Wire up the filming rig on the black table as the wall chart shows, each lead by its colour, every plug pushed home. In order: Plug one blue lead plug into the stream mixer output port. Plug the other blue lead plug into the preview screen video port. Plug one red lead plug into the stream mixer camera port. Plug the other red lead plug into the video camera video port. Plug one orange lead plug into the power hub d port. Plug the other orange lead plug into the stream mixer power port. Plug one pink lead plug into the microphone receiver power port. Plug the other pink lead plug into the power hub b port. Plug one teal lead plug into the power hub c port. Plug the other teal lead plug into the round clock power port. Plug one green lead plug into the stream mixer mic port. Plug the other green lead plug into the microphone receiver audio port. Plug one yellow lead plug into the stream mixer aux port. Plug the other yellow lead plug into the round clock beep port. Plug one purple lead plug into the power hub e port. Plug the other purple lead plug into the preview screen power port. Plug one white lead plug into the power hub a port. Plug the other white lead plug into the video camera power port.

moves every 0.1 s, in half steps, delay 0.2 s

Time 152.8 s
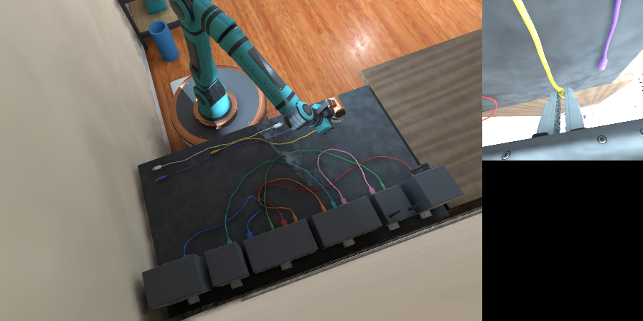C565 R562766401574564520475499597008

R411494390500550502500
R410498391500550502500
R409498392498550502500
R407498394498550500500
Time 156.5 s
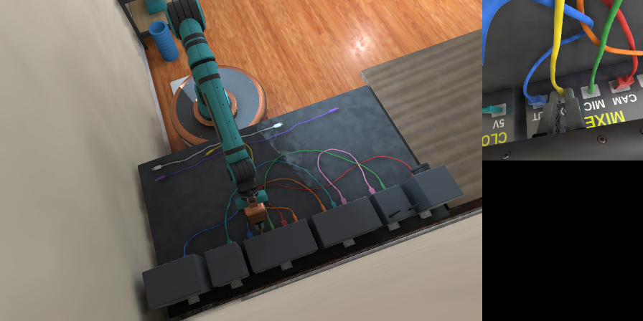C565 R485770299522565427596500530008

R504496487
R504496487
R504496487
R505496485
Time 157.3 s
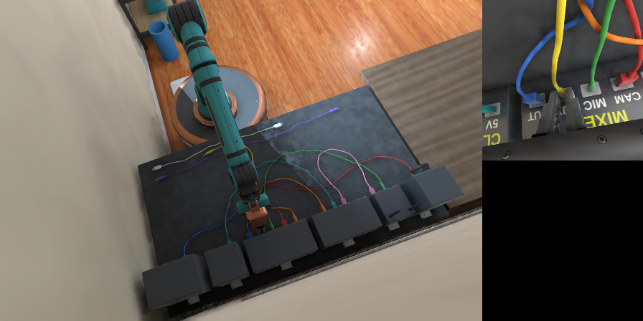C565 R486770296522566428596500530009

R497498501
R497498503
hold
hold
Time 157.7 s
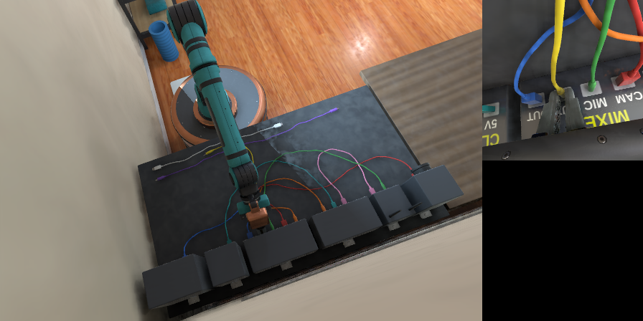C565 R486770295522565427596500529009

R498496501500500500513
hold
hold
hold
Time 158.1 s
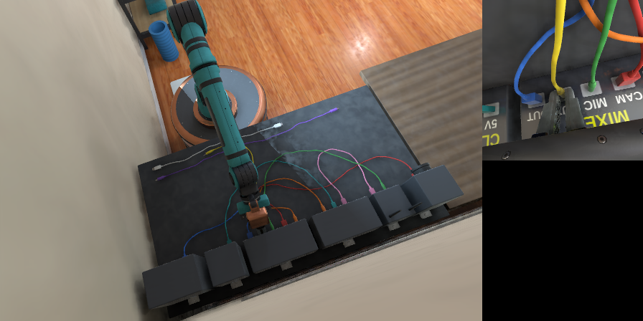C565 R486770295522564427596500529019

R498492506
R495476515
R492458527
R484442539500506500500
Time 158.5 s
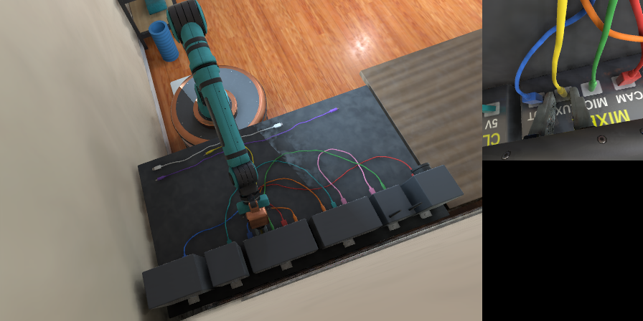C565 R486769296522564427596500529022

R478440552500514500500
R471452571500524500500
R463466587500532500500
R454480604500538500500
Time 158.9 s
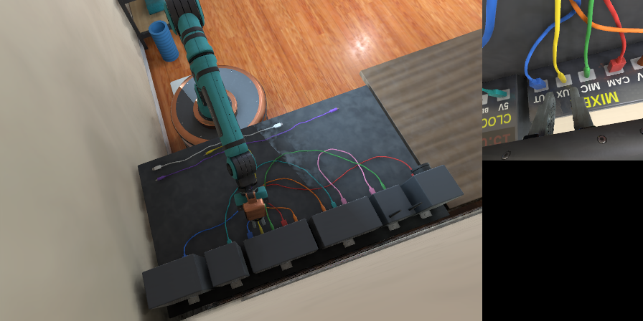C565 R483761303518564426597500523022

R449488617500542500500
R447494626500544500500
R444496630500546500500
R444498631500546500500
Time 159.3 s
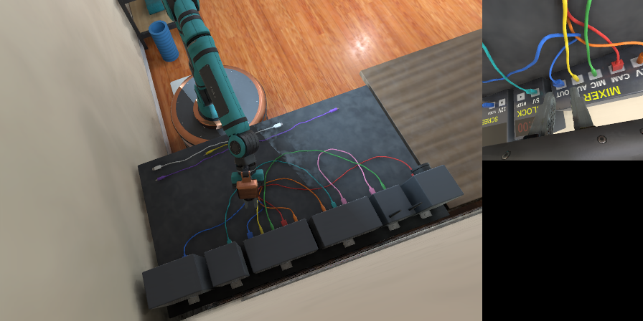C565 R474758324499564423600500498022

R445498633500548502500
R444498636500548502500
R444498637502548502500
R444500636502548499500
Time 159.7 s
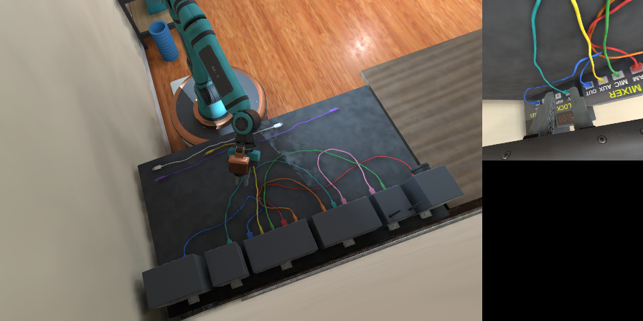C565 R466758343481564425597500475022

R446500636502548499500
R446502637503548501500
R445502638503546501500
R450502633503544501500
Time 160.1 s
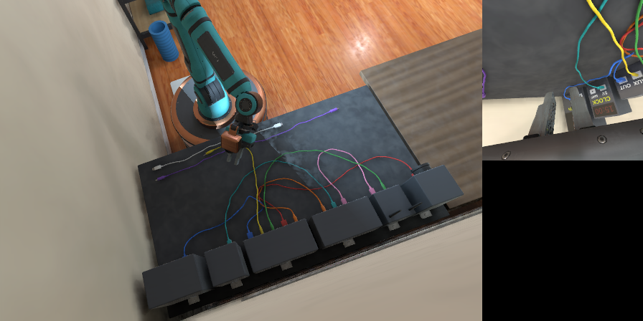C565 R458758365462564433587499450022

R454502622503542501500
R462502599503534500500
R473502573503526500500
R485502545
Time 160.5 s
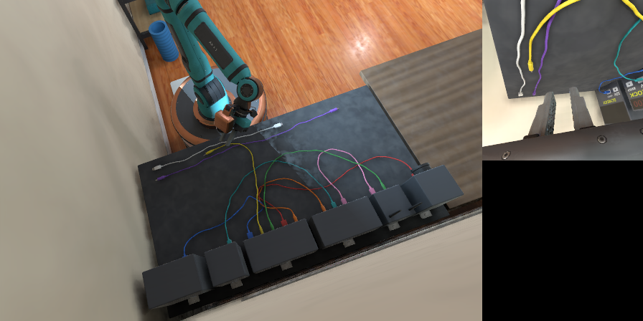C565 R450758385447564444573499431022

R493502524503508500500
hold
hold
hold
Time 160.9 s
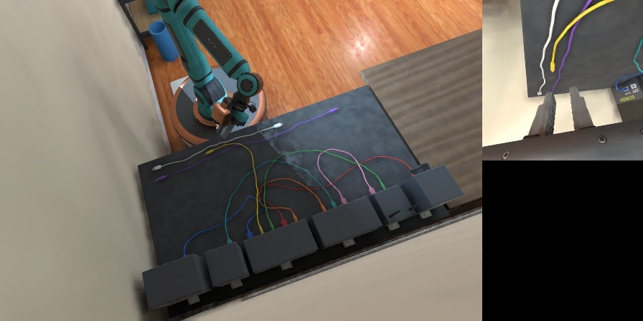C565 R448759391444564448568500427022

hold
hold
R501500501
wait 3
R497500500500500500497
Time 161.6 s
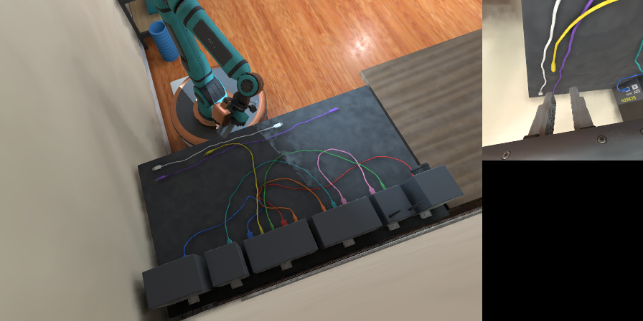C565 R448759391444564448568500427022

R480510492500504500500
R460524479500510500500
R435544467500518500500
R423558461500524500500
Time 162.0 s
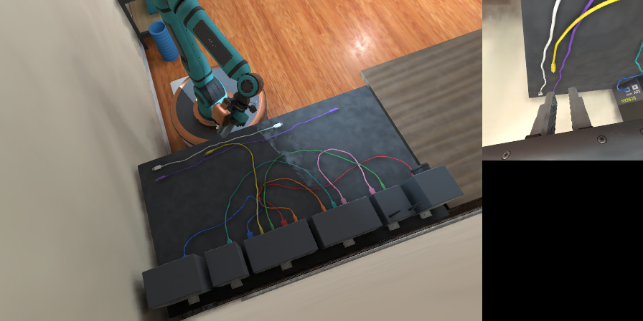C565 R446760390443564449567500426019

R426566464500528500500
R440568473499528502500
R462560485499522502500
R480550494499514502500
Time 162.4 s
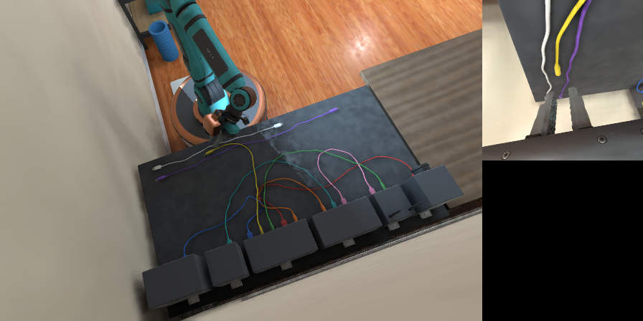C565 R435769384437565457557500418019

R491534499500508500500
R497522501
R499512502
hold
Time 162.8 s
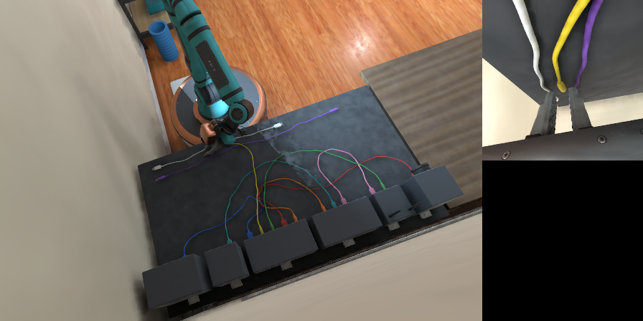C565 R431778382433564462549500413019

hold
hold
R499498502500500500481
hold
